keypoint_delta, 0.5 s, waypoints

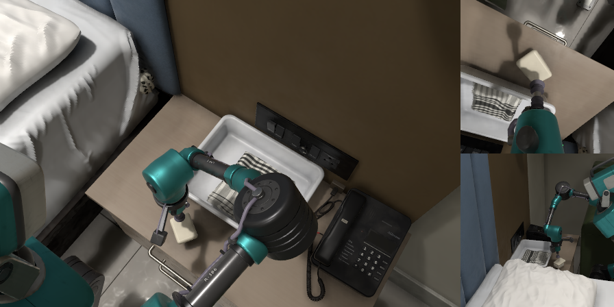R -115 917 300, 4 99 -10, -100 4 -3, 40. Camera 1002, 0 90 45, 100 0 0

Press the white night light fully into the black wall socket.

R501533496460502498539499501
